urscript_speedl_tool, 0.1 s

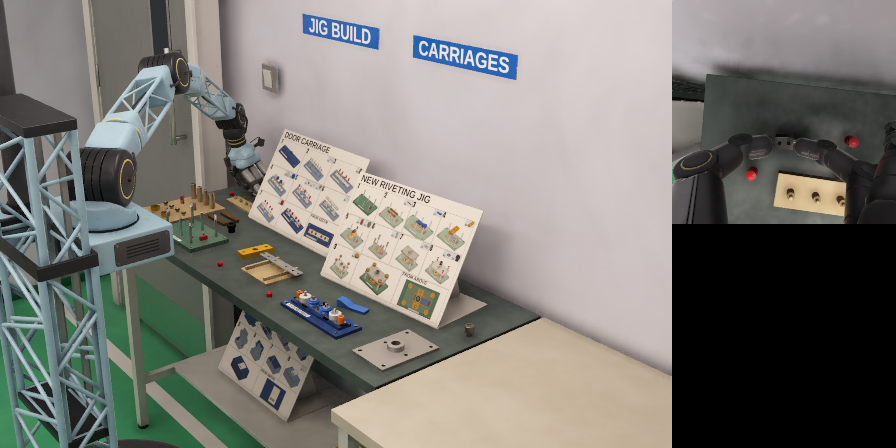R -290 991 2851, 20 97 17, 66 0 -75, 25, tips 0 -25 158, 30 125 157, 0 23 160, -30 125 157. Base. Camera 1011, 0 36 93, 100 0 0

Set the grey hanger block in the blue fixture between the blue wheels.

speedl(in_tool([0.001, -0.003, 0.005, 0.00, 0.00, 0.00]), a=5)
rq_move(223)
set_thumb([0.000, 0.039, 0.000])
set_index([0.000, 0.000, 0.000])
set_middle([0.000, -0.043, 0.000])
set_ring([0.000, 0.000, 0.000])
set_base([0.000, 0.000, 0.00])
